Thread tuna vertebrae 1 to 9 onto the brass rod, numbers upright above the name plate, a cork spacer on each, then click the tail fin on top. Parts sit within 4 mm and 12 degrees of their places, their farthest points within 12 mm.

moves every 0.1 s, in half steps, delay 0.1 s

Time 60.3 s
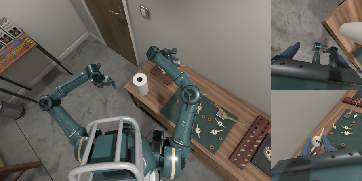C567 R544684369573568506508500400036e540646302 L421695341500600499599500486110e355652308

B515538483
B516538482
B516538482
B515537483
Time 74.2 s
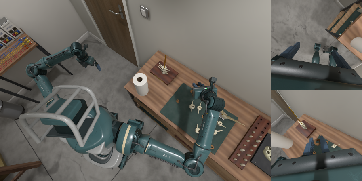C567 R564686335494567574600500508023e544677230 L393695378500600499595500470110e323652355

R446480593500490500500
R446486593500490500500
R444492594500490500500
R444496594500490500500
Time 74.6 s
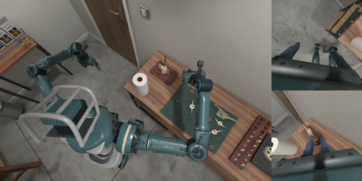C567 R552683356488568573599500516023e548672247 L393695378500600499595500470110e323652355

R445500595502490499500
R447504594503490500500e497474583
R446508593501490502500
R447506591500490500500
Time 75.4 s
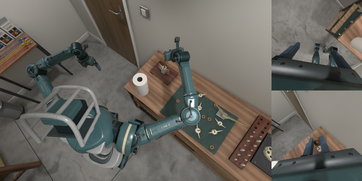C567 R529685395477567570595500530023e543664283 L393695379500600499595500470110e323652354

R490500517
hold
hold
R502500499
hold
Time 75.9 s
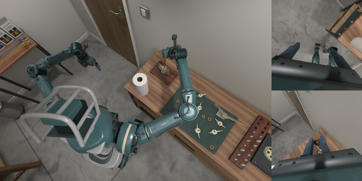C567 R528685397477567570595501531023e542664285 L393695378500600499595500470110e323652354

hold
hold
R500500493
R499502478
R500504473
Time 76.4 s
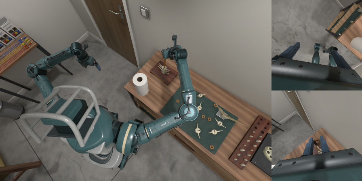C567 R528686395477567570595501531023e543665283 L393695379500600499595500470110e323652354

R498508477502500499500
R498512484
R500514493
R499514498
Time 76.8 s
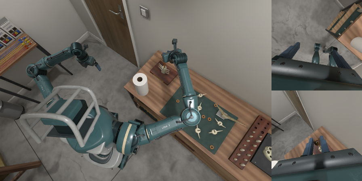C567 R528688391477567571595500531023e544666279 L393695378500600499595500470110e323652354

R500514500
R500524500
R501544502
R501568502
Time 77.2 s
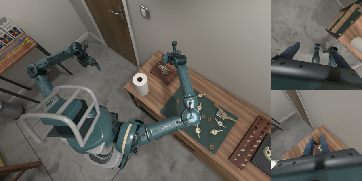C567 R527694391477567571595500531023e545668279 L393695378500600499595500470110e323652354

R500588500
R500600500
R500604500
R500596500
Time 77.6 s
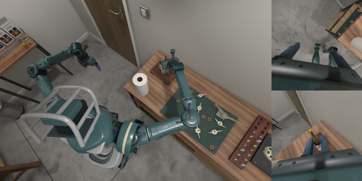C567 R528712391477567571595500531023e545673278 L393695378500600499595500470110e323652354

R500578500
R500556500
R500536500
R500518500
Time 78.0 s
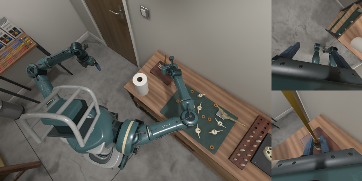C567 R528728391477567571595500531023e545680278 L393695378500600499595500470110e323652354

R500506500
hold
hold
R500500500500500500526
hold
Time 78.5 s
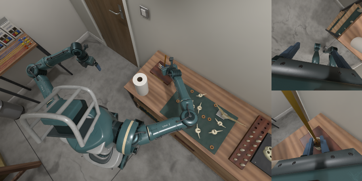C567 R528729391477567571595500531023e545681279 L393695378500600499595500470110e323652354

hold
hold
hold
hold
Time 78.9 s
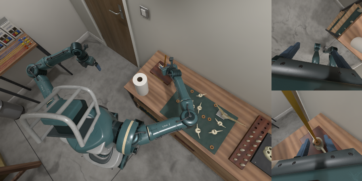C567 R528729391477567571595500531049e545681279 L393695378500600499595500470110e323652354

R502492499
R502478496
R507468478
R516468447
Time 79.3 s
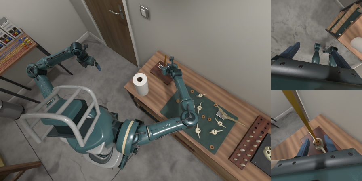C567 R528725389477567571595500531049e546679276 L393695379500600499595500470110e323652354

R526472423
R530478408
R533484401
R537486400
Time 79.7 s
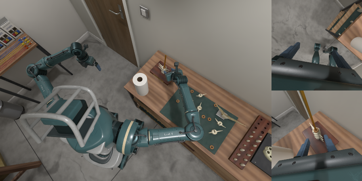C567 R535720370478567571595499530049e548678256 L393695378500600499595500470110e323652354

R545490404498496501500
R553494409498494501500
R558502412498494501500
R561508413500494500500
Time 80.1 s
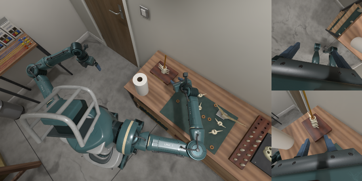C567 R546718349475567570594500534049e546677237 L393695378500600499595500470110e323652354

R563516416500492500500
R561528417500492500500
R559542421500494500500
R557552425500494500500
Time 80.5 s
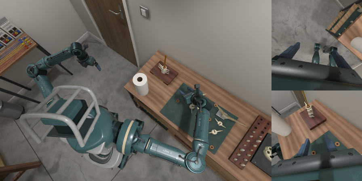C567 R559724330471567569592500538049e542676226 L393695378500600499595500470110e323652354

R553558430500494500500e494508485 Le500498500
R549558434499494498500
R539546445499496498500
R527534461497496500500
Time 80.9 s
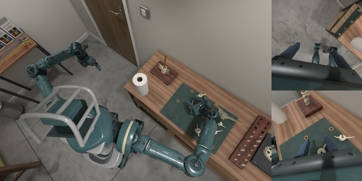C567 R570735316468567568591500542049e541677224 L393695378500600499595500470110e323652354

R515520480
R505508494
hold
hold
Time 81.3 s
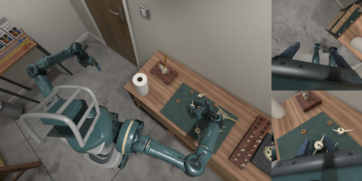C567 R571738313467567567590501543049e541678225 L393695378500600499595500470110e323652354

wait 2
R502512496
R503526493502500499500
R503538493
R501542494
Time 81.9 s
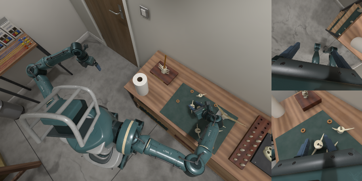C567 R572742313468567567590500543049e542678226 L393695378500600499595500470110e323652354

R500534497
R500522500
R500510500
hold
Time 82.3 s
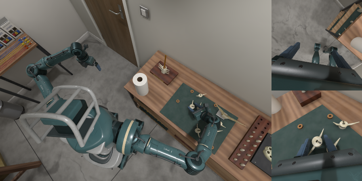C567 R572748312468567567590500543049e543678227 L393695378500600499595500470110e323652354

hold
R500500500
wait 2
R500500500500500500482
R498500501
hold
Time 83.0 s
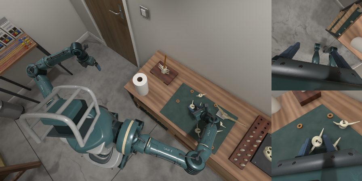C567 R572748312468567567590500543036e543678228 L393695378500600499595500470110e323652354

hold
hold
R500500500500500500495
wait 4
R500492500
R500478500
R500460510500506500500
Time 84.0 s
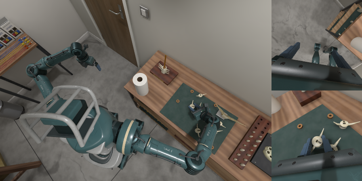C567 R572747312468567567590500543035e542678227 L393695378500600499595500470110e323652354

R501442526500514500500
R500438544500520500500
R498446560501528502500
R498452570501536502500
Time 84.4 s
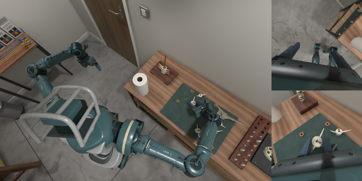C567 R572735319476567570595500532035e541677224 L393695378500600499595500470110e323652354

R499452572501538502500
R498452570501536502500
R498454570501536502500
R495454570500536500500
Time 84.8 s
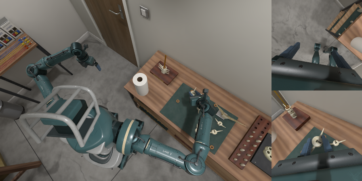C567 R572725335496567574600500505035e543676228 L393695378500600499595500470110e323652354

R496456567498536501500
R495456565500536503500
R492458562501536502500
R492460557500536500500
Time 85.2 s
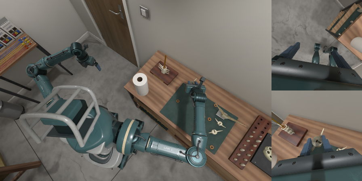C567 R570715350516567572598500478035e546677239 L393695378500600499595500470110e323652354

R489462554500538500500
R485464552500538500500e510496569 Le500500500
R483464549500538500500
R482464544500538500500
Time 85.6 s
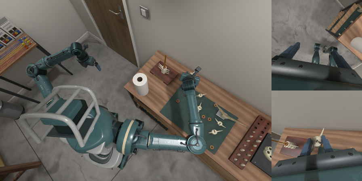C567 R568707362536567565587500451035e548677254 L393695378500600499595500470110e323652354

R478470542500536500500
R476472542500536500500
R475470540500536500500
R472472537500536500500
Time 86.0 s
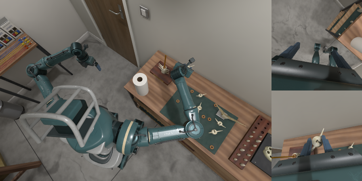C567 R563700371553567552570500429035e547675273 L393695378500600499595500470110e323652354

R470472534500536500500
R469474532500536500500
R466476529500536500500
R464476528500536500500
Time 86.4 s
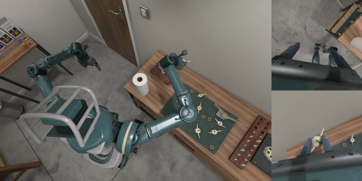C567 R556694379565567536548500412035e540672291 L393695378500600499595500470110e323652354

R461476528500536500500
R460476526500536500500e446466573
R461478525500536500500e439458570
R460478523500536500500e435462564
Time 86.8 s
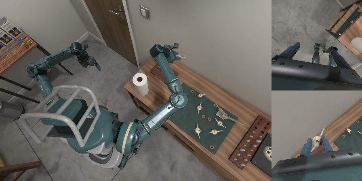C567 R547689385573567516522500402035e528665308 L393695378500600499595500470110e323652354

R457480523500534500500e426462565
R461480521500532500500
R468482518500526500500
R481490511500516500500
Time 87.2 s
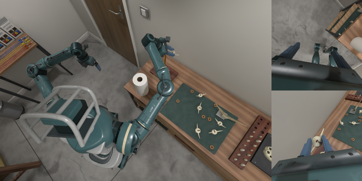C567 R538684390574567497496500400035e512660320 L393695378500600499595500470110e323652354

R493496505
hold
R500500500500500500500
hold
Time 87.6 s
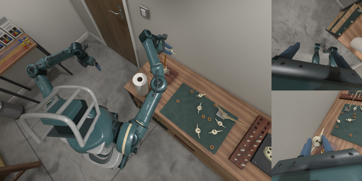C567 R537683390574567494492500400035e510660322 L393695378500600499595500470110e323652354

hold
R492502499
R479504495
R471506494
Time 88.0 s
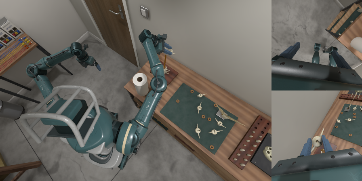C567 R535684390574567494491500400035e510660322 L393695378500600499595500470110e323652354

R469508490
R475510493
R489512495
R497514500
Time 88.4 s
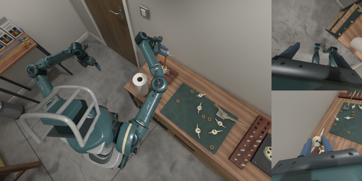C567 R530685389574567494491500400035e510661321 L393695378500600499595500470110e323652354

R500514500
R500520500
R500536500
R498560501
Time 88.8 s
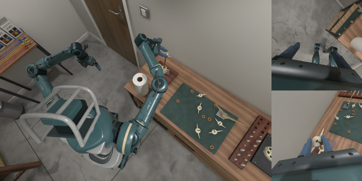C567 R530689389574567494491500400035e511663321 L393695378500600499595500470110e323652354

R498584501
R498600501
R498606501
R498596501501500502500
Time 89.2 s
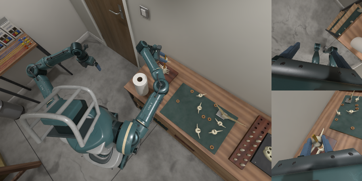C567 R530709389575566493491500400035e513674322 L393695378500600499595500470110e323652354

R498580501
R498558501
R498536501
R497518502
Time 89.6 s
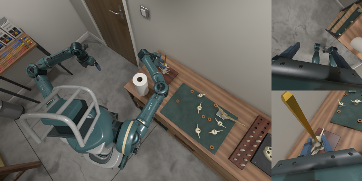C567 R530724389574567494491500400035e513681322 L393695378500600499595500470110e323652354

R498506501
hold
hold
R500500500500500500500
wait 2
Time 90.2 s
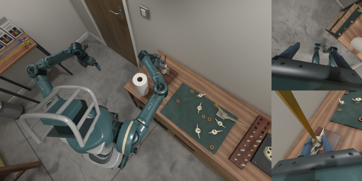C567 R530725389575566494491500400035e513681322 L393695378500600499595500470110e323652354

hold
R500500500500500500500
hold
hold
hold
R500500500500500500514
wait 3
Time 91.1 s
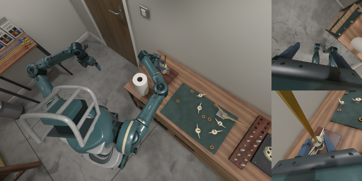C567 R530726389575566494491500400049e513681322 L393695378500600499595500470110e323652354

R500496500
R497484502500500503500
R490470503
R468454503e489464508 Le500500500
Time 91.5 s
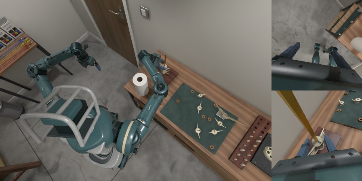C567 R529723389574567493491500400049e512679322 L393695378500600499595500470110e323652354

R445448502e478448511
R430454495e470446516
R437472484500502500500e480456507
R484488457498506501500e516456484
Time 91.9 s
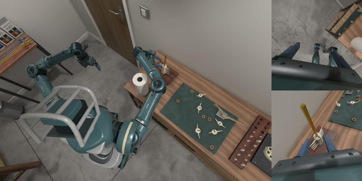C567 R517713388574567494491500400049e508668324 L393695378500600499595500470110e323652354

R536498433498508501500e550450460
R567506418498510501500e564448445
R573508413498510501500e564454438
R573508413500510503500e565470432
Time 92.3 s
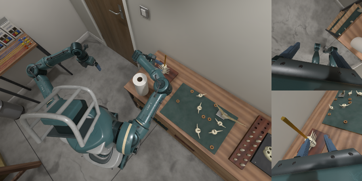C567 R525713374574567489486500401049e520658313 L393695378500600499595500470110e323652354

R575510415500510503500e566488426
R574510418500510500500e561500427
R574512418500510500500e554504427
R571514417498510501500
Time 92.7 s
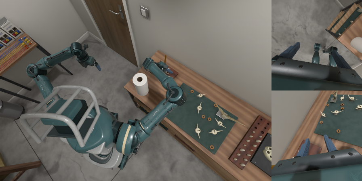C567 R541715355572567484479500402049e534656297 L393695378500600499595500470110e323652354

R571518417498510501500
R571520417500510500500
R573522419499510498500
R573524419499508498500
